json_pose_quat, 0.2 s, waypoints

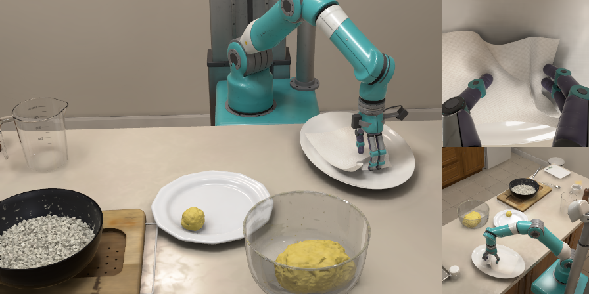R 440 265 21, 0 1 -100, 96 28 0, 59, tips 0 -34 122, 10 39 124, -10 39 124. Camera 1841 -40 916, -85 -2 -52, -1 100 -3
{"arm": {"position": [0.440, 0.265, 0.021], "rotation": [0.001, -0.600, -0.800, -0.003], "gripper": 0.059, "thumb": [0.000, -0.034, 0.122], "index": [0.010, 0.039, 0.124], "middle": [-0.010, 0.039, 0.124]}}

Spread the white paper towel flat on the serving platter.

{"arm": {"position": [0.442, 0.265, 0.019], "rotation": [0.001, -0.611, -0.792, -0.003], "gripper": 0.060, "thumb": [0.000, -0.035, 0.123], "middle": [-0.010, 0.038, 0.124]}}
